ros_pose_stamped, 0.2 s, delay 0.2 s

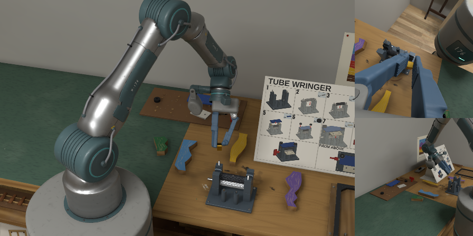R 425 -176 175, -65 -28 -70, -41 91 1, 13. Base. Camera -662 -732 1238, 66 43 -62, 52 -85 -3
pose: {position: {x: 0.4255, y: -0.1757, z: 0.1750}, orientation: {x: 0.196, y: -0.902, z: 0.075, w: 0.377}}
gripper: {position: 0.0134}
base: {forward: 0.0000, left: 0.0000, turn_left: 0.000}

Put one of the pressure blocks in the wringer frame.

pose: {position: {x: 0.3885, y: -0.1936, z: 0.1460}, orientation: {x: 0.112, y: -0.916, z: 0.037, w: 0.382}}
gripper: {position: 0.0067}
